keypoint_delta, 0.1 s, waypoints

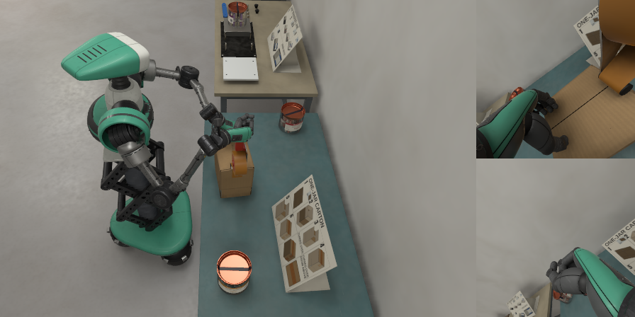R 74 915 978, 24 4 97, 96 11 -24, 0, tips 35 65 102, 21 42 63, 6 40 64, -10 37 60, -22 34 58. L 15 1200 1098, 1 100 -1, -99 0 -13, 56, tips 15 -12 124, 21 -84 125, 4 -83 125, -12 -85 121, -27 -87 109. Base. Camera 2209, 3 77 64, 100 -4 0

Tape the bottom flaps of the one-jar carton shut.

R500498515500514500500514500t500501499i500500500m500501500r500506490l498507486 L500503499495499502504499501t500502500i500501500m500500500r500500500l500501500 B500500501
